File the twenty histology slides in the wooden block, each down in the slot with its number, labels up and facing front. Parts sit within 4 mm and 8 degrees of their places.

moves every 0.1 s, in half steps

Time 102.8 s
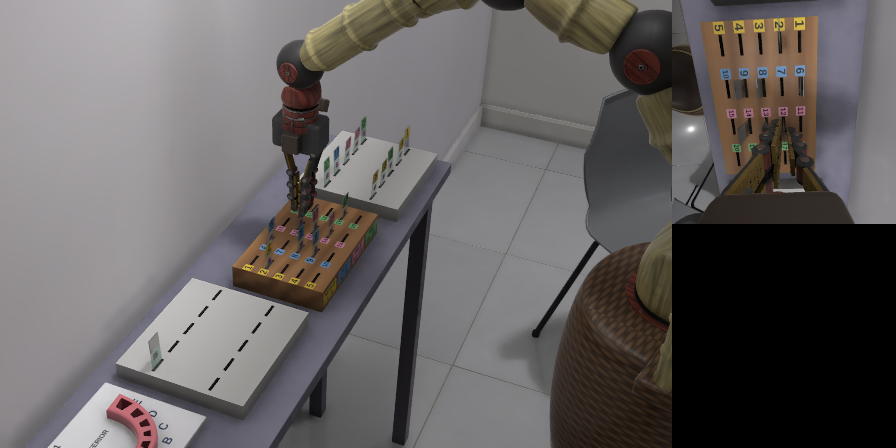C534 R493744620500600500408500539012e569616576

hold
hold
hold
R502492500
R502482500
R502466498
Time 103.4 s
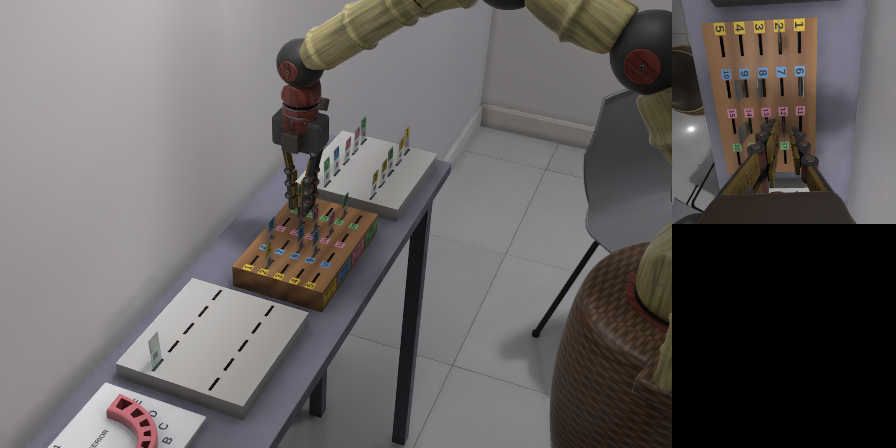C534 R493742620500600500408500539016e569615575

R501448496
R492450481
R479466455
R462484428
R447494404
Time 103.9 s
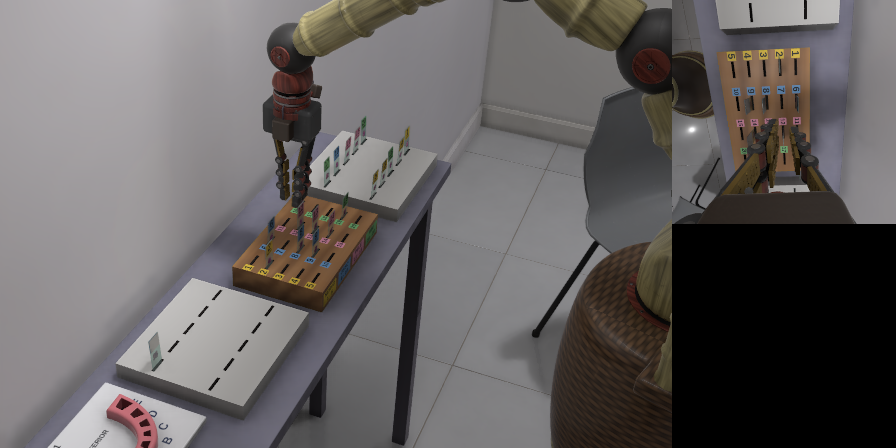C534 R490733613500600500408500539016e569611569

R441498391
R440496387
R440494389500500502500
R440496389
R440496389
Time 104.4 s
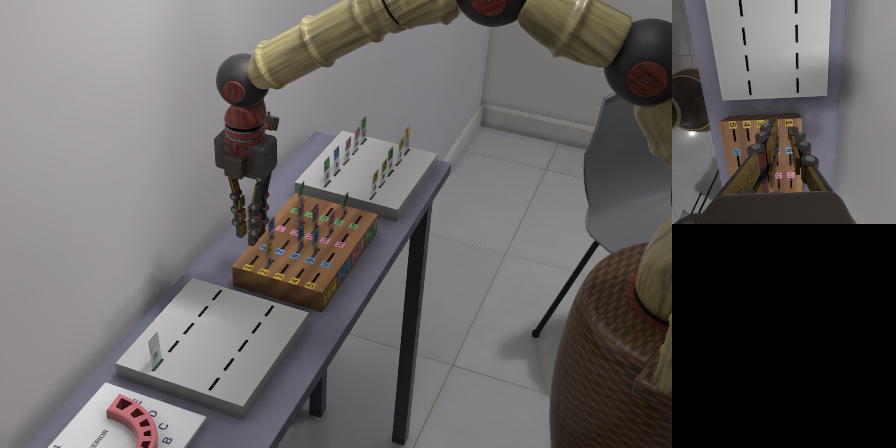C534 R473733583501600501408500539016e560614555

R438496388
R438498388
R440498387
R440498389
R440500389
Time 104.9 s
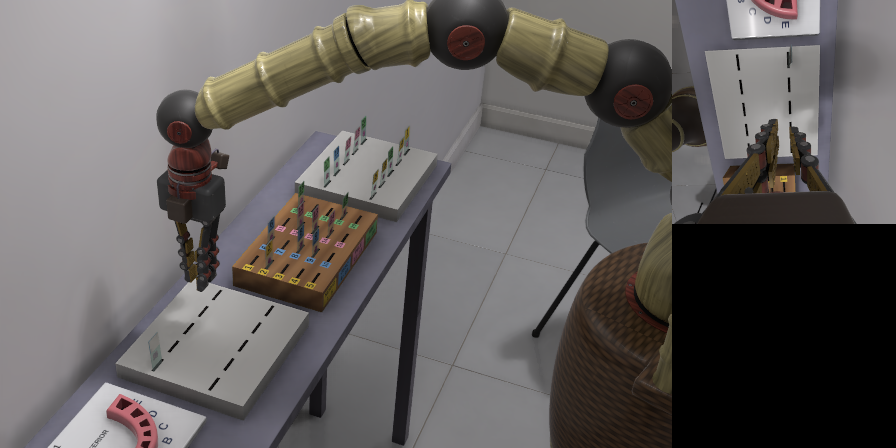C534 R453734549501600501408500539016e550623540

R443506395
R452512407
R465512433
R481508463
R495500485
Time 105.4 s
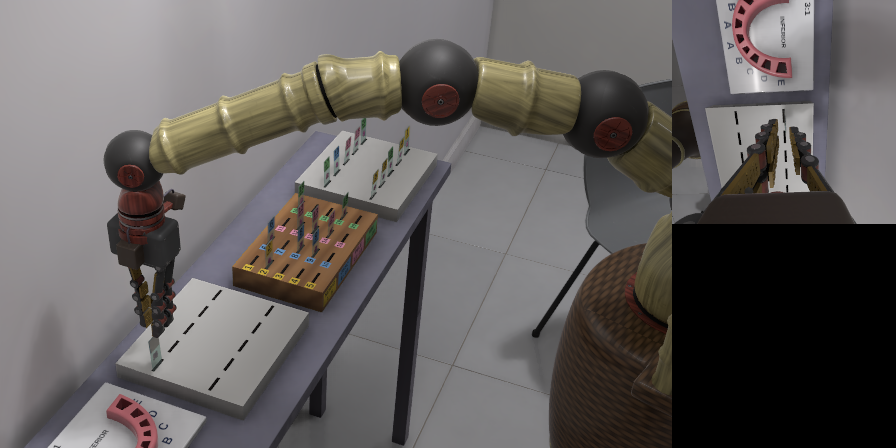C534 R441737528501600501408500539016e542637529

R504496497
hold
hold
hold
R502506500
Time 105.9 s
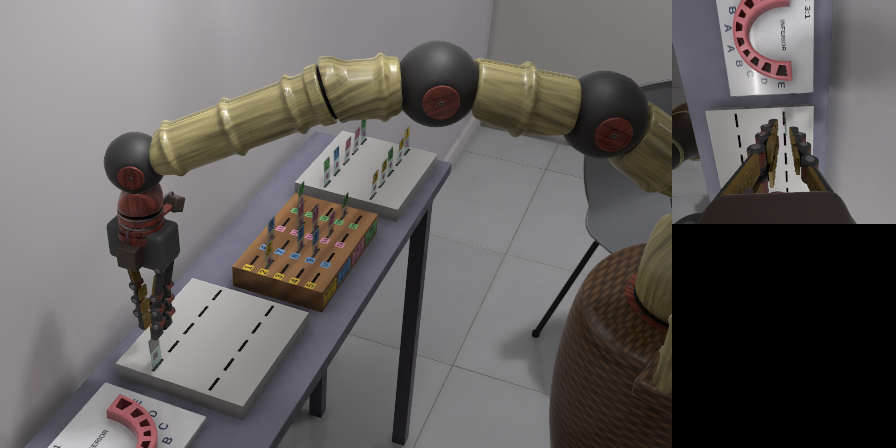C534 R441737527500600500408500539016e542637529

R504514499
R504524499
R504526499
R506522501
R504512501
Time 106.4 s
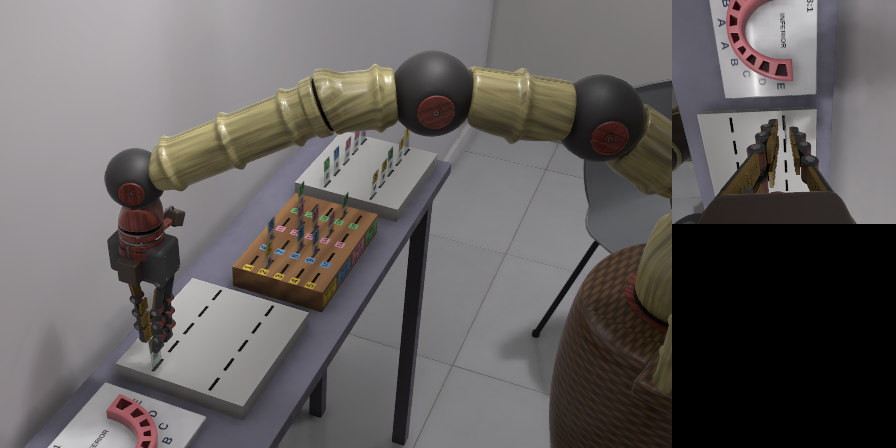C534 R440743527500600500408500539016e541640529

R504502501
hold
hold
R504496499
R504496499500500500484
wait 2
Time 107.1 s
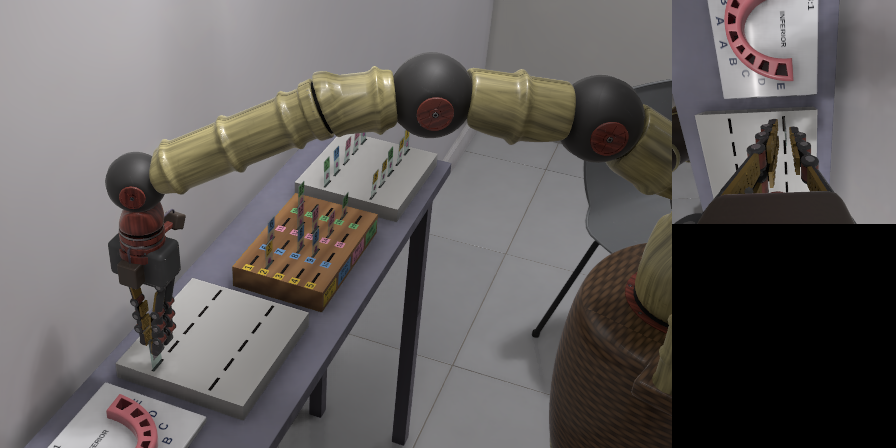C534 R440745527500600500408500539016e541641529

hold
hold
hold
hold
hold
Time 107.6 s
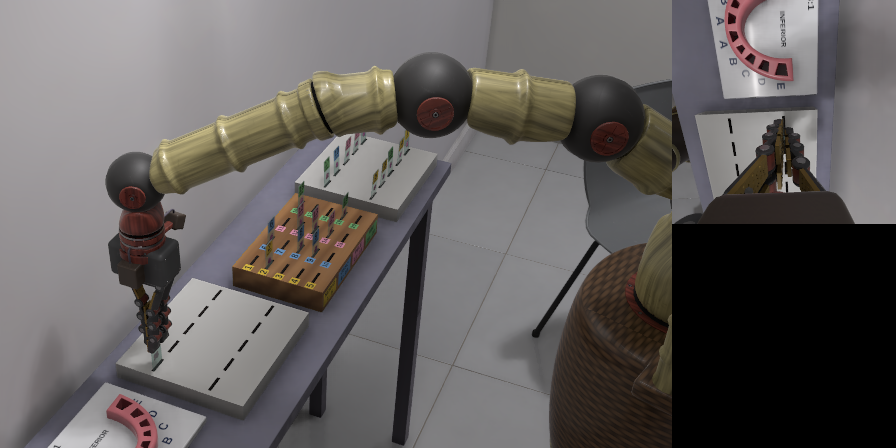C534 R440745527500600500408500539001e541641529

hold
hold
hold
hold
hold
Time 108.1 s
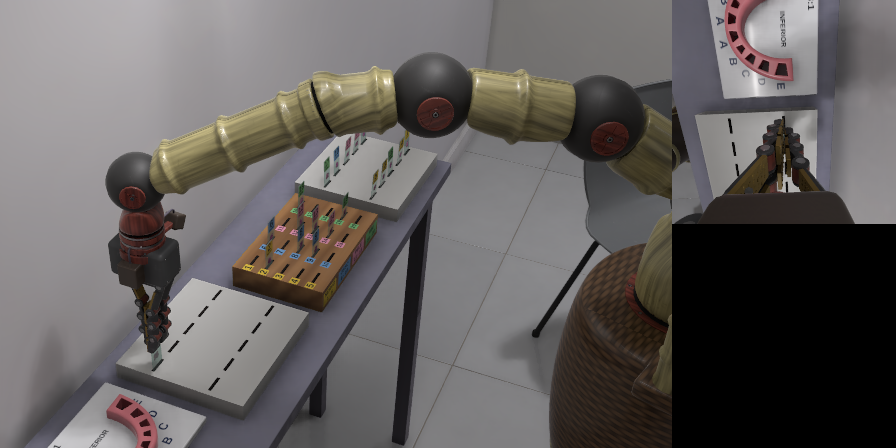C534 R440745527500600500408500539000e541641529

R504488501
R504474501
R504446501
R504424499
R504410499500502500500
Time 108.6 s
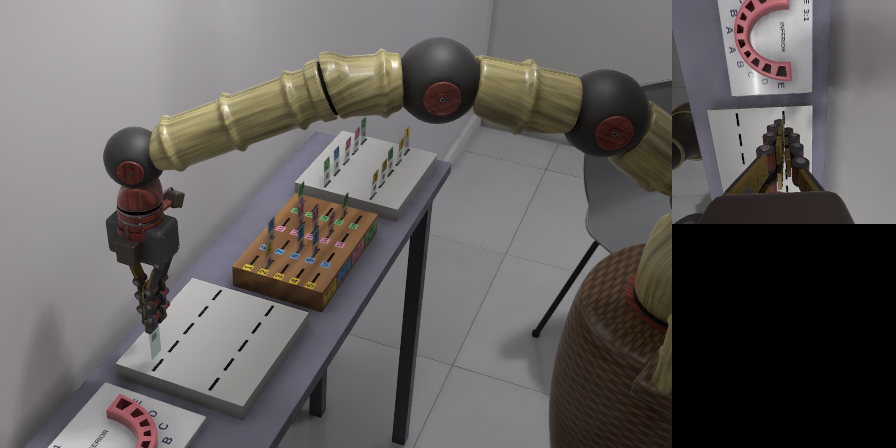C534 R441733527500600500408500539000e543635529

R505410503500504500500
R510424512500514500500
R519444525500528500500
R528470541500546500500
R535486555500560500500
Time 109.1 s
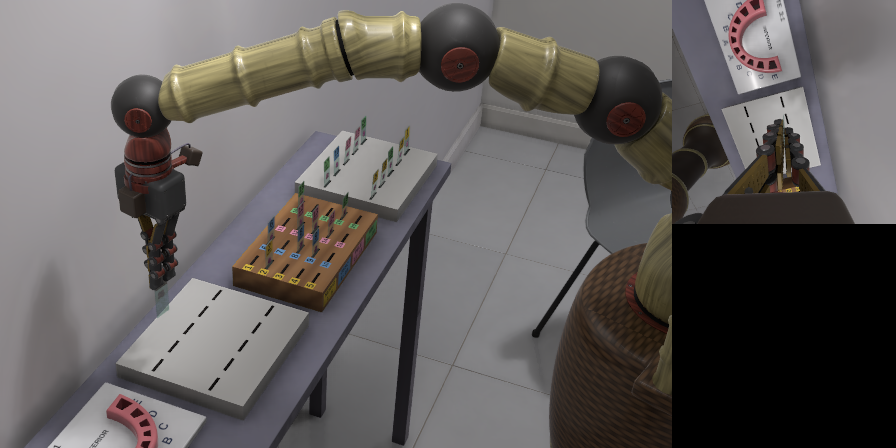C534 R445718534500600500422500563000e548625532

R540494562500570500500
R542494563500574500500
R542496561500574500500
R540496562500572500500
R541496564500572500500
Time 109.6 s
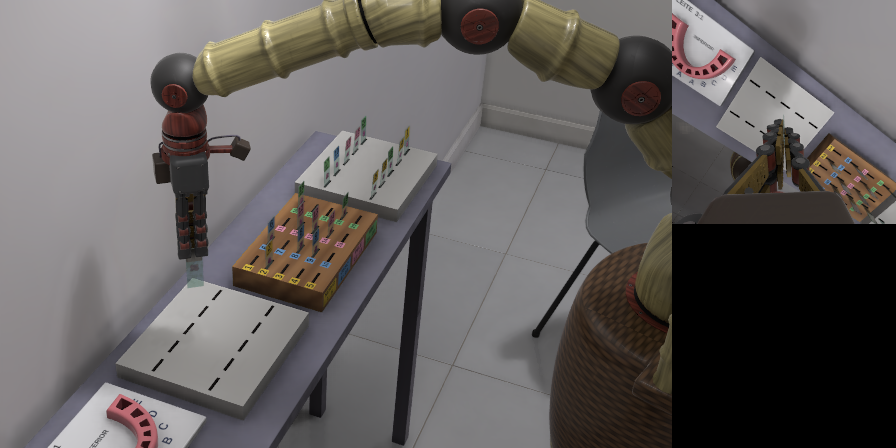C534 R455718551500600500480500598000e554616540

R541496564500574500500
R542496563500574500500
R542494563500574500500
R541494564502574500500
R541496564502574500500
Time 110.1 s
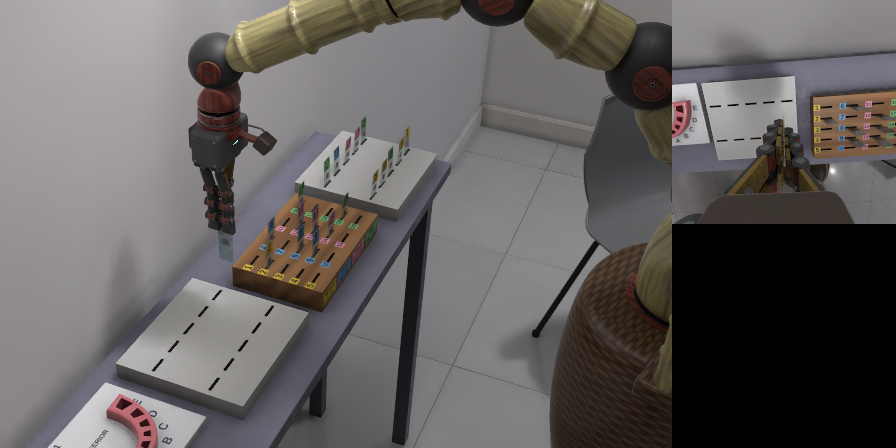C534 R464718567500600500542500591000e561610548

R540496562500572500500
R541496564500572500500
R542496563500574500500
R542496563500574500500
R540496562500574500500
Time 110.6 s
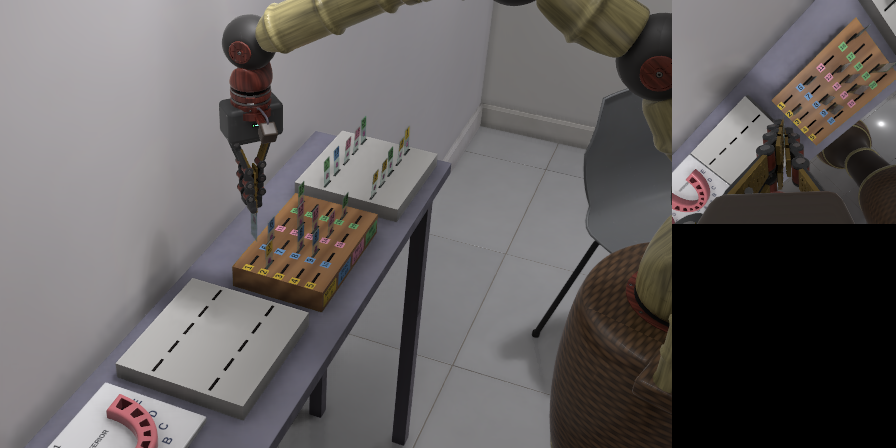C534 R476718586499600499593501536000e567606556

R541496564502574500500
R541498564502572500500
R540498562500572500500
R537508554500564500500
R531524545502554500500
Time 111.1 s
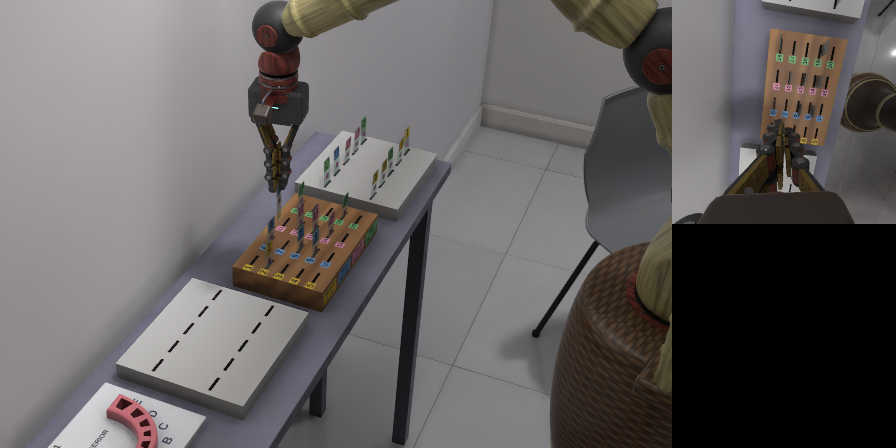C534 R485719601500600499597500477000e572604563

R520542529502536500500
R511554514500518500500
R505554505
R504546501
R504528499
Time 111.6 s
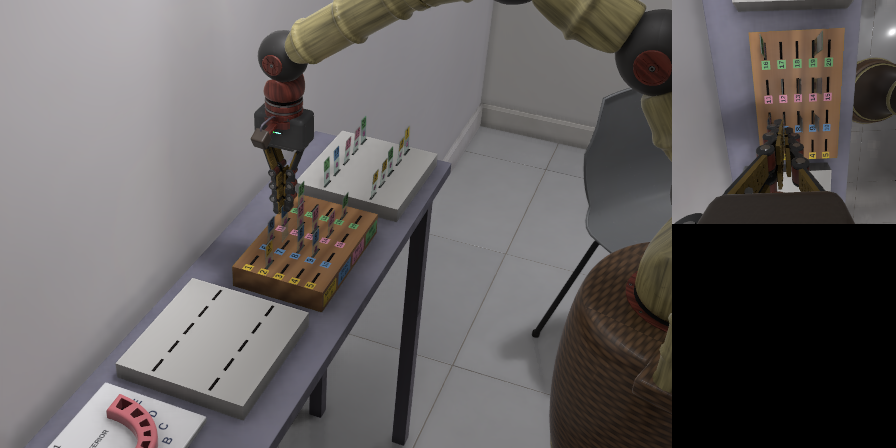C534 R487734605500600500592499460000e569610567

R504512499
hold
hold
hold
R502498500
R504500499
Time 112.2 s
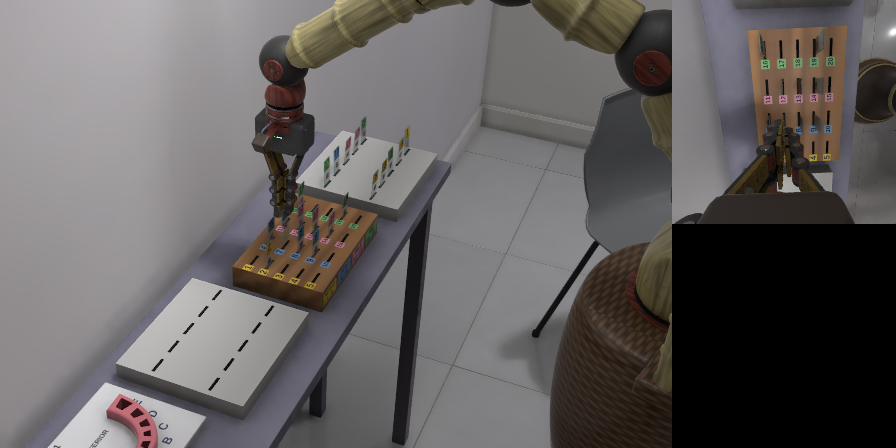C534 R487735605500600500592500461000e569611567

R504502499
R504506499
R504508499
R504508501
R502506502
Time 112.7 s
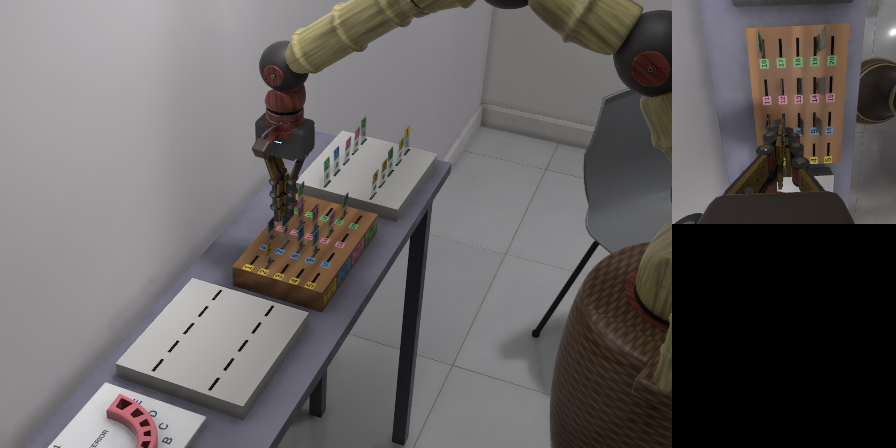C534 R487738605500600500592500461000e568612567

R502508500
R504508499
R504506499
R504506499
R504506499
